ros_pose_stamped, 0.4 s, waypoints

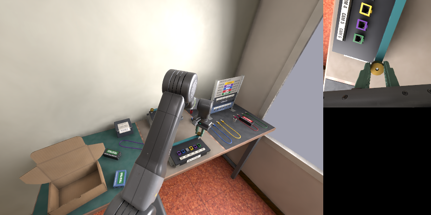R 379 -519 84, 0 0 -100, 92 40 0, 25. Base. Camera -88 -37 731, 75 -33 -57, -40 -92 0
pose: {position: {x: 0.3787, y: -0.5192, z: 0.0837}, orientation: {x: -0.548, y: -0.837, z: 0.000, w: 0.001}}
gripper: {position: 0.0249}
base: {forward: 0.0000, left: 0.0000, turn_left: 0.000}

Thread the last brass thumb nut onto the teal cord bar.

pose: {position: {x: 0.3786, y: -0.5203, z: 0.0826}, orientation: {x: -0.854, y: -0.521, z: 0.000, w: 0.002}}
gripper: {position: 0.0000}
base: {forward: 0.0000, left: -0.0002, turn_left: 0.000}
